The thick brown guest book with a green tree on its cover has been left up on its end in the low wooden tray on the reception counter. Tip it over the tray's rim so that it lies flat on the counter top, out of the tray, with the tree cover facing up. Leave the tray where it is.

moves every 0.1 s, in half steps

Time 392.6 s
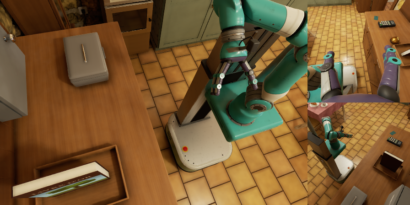C564 R565608317515554417403494478106t500437622i510562623m490562623e618590343

Rt500501500i500499500m500499500
R493502495502504500500t500509500i500491500m500491500
R484504486504510501500t500512500i500488500m500488500
R468510475506518501500t500511499i500489499m500489499
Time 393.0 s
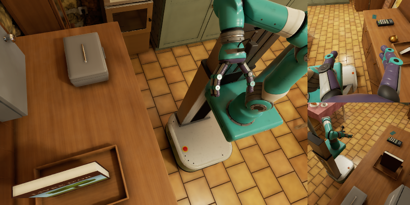C564 R563609315512556418402494482092t500446623i510552624m490552624e618590343

R454514463508528501500t500508499i500490499m500490499
R441514457510534500500t500507500i500489500m500489500
R436514453512536500500t500506500i500495500m500495500
R432514452510538500500t500506500i500495500m500495500
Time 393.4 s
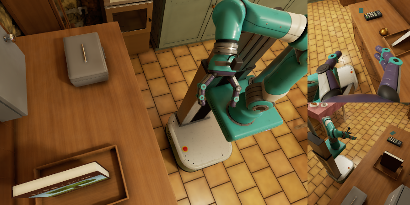C564 R550612306494562422400496504074t500455622i510543623m490543623e618590342

R429516450508540501500t500507500i500495500m500495500
R428514451508540499500t500499500i500496500m500496500
R428514451506538499500t500510500i500488499m500488499
R426516451504538499500t500502500i500499500m500499500
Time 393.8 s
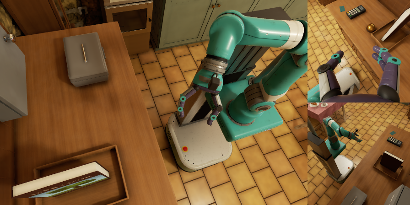C564 R535615296475566429405496530060t500461623i510535623m490535623e614590341

R426518453502540500500t500501500i500499500m500499500
R424516453500540500500t500499500i500504501m500504501
R426516455498538500500i500502500m500502500
R426518457496538503500i500502500m500502500
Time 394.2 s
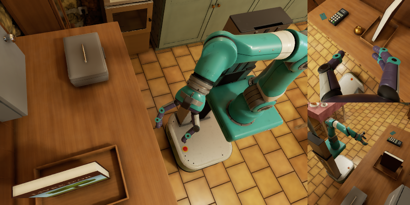C564 R519619287459567438416498554062t500461622i510537623m490537623e607591338

R429518458496538503500
R433518460495538505500
R433520462493538507500
R438520465491538507500
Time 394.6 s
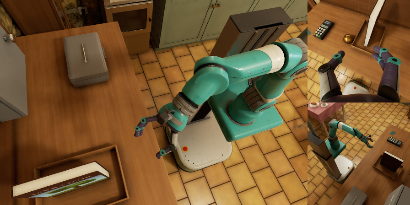C564 R505623279442563449433498574063t500461622i510538623m490538623e600594333

R440520469491538509500
R445520472493536509500
R449520474494534511500
R456520479492534511500
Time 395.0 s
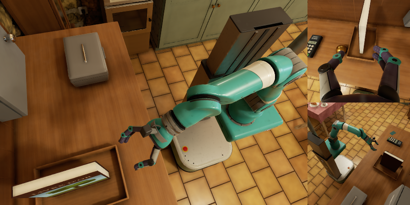C564 R494627274427557462453499588063t500461622i510538623m490538623e594597327

R463518482494530511500
R472514486496524511500
R478512491495520509500
R489508496497512507500
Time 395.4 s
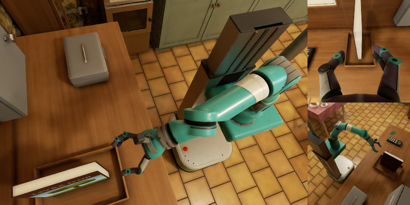C564 R488629272418551472468500595063t500461622i510538623m490538623e591600322

R496502499498506502500
hold
hold
R496502499i500499500m500499500
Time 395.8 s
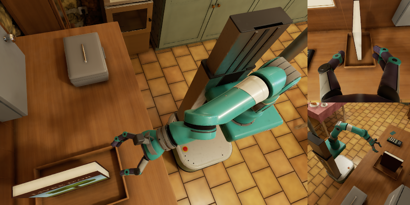C564 R488629272418550473469500595063t500461622i510538623m490538623e591600322

R480514491t500504500i500495500m500495500
R459530484500502500500
R438544477t500504500i500495500m500495500
R427550475t500504500i500495500m500495500
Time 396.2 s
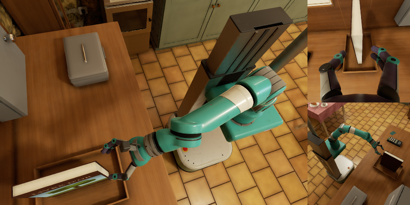C564 R479636268418551474470500595054t500465622i510533623m490533623e583605318

R428552477t500504500i500495500m500495500
R430550479t500505500i500495500m500495500
R443540483500500502500t500505500i500495500m500495500
R457530486t500505500i500495500m500495500
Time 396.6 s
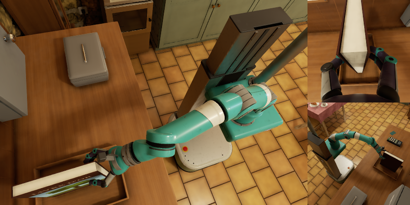C564 R466645264418551474470500595043t500470623i510528623m490528623e570620312

R479514493t500505500i500495500m500495500
Rt500505500i500495500m500495500
Rt500506500i500495500m500495500
Rt500506500i500495500m500495500
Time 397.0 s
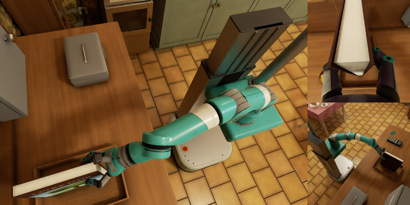C564 R464647264417550474470500595032t500476623i510522623m490522623e568624311

R500500498t500506500i500495500m500495500
Rt500500499i500495500m500495500
Ri500495500m500495500
R498500502498500500500i500494500m500494500
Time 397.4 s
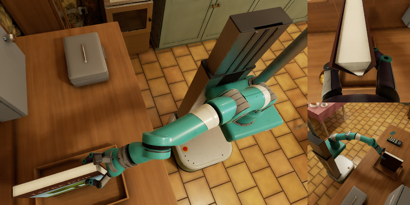C564 R464647264417550474470500595026t500477622i510517623m490517623e568624310

R494500515491500497500t500501500i500499500m500499500
R490500528483500495500t500513496i500493497m500493497
R487502545474500492500t500524491i500485493m500486494
R482504555468500489500t500530486i500479490m500480491
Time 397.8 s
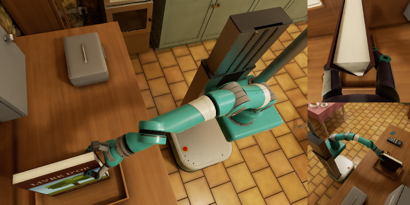C564 R462647270419549467471514594023t500479622i510515623m490516623e567622315

R483508559466500487500
R483510557464500487500i500478490m500479491
R484514555464500489500
R484518555466500489500t500527487
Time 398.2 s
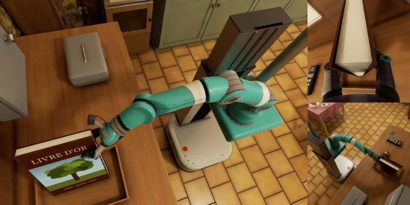C564 R458650282423546456473540588022t500480621i510516623m490516623e565620324

R484522555464500489500
R486524551462500492500
R485526549461504496500
R487528545464508500500
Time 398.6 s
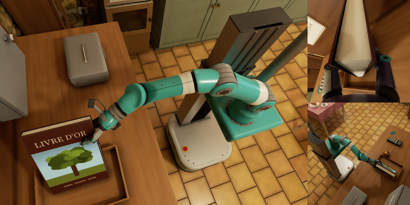C564 R455655292424537446477563575022t500480621i510516623m490516623e562622331

R488528540464510502500
R491528536464514506500
R493526531467518509500
R492524528471522511500
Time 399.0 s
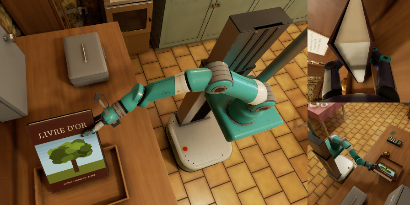C564 R453662299418521447482578560022t500480621i510516623m490516623e560624335

R494524523471524511500
R495524521471526511500
R495524519471528511500
R496524515471528509500t500526488i500476489m500477491
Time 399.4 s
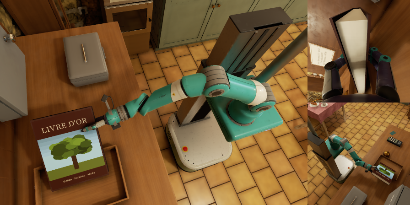C564 R451667303409507460486587547022t500481621i510517623m490517623e559627333

R496526513471526507500
R496522513468526505500
R497520517467518499500
R497514519465510493500
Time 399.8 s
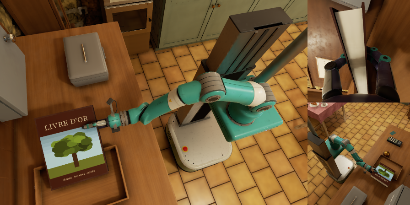C564 R451673307404500473492595529022t500481621i510516624m490518623e557631330

R496508525462504490500
R499504531460500490500
R501502544464498491500
R503500560470498492500
